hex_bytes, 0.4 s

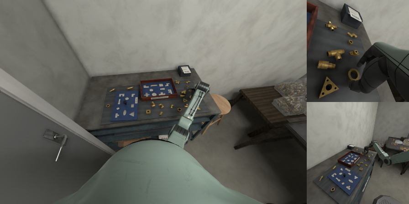R 353 698 599, 1 100 3, 43 -3 90, 30, tips 20 22 149, 20 90 150, 8 53 90, -13 48 80. Base. Camera 1544, 0 80 60, 100 0 0

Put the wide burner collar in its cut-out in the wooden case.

7FC7FE89D7FF7E87FFD1E8008468018037A9801800800800800800800800800800
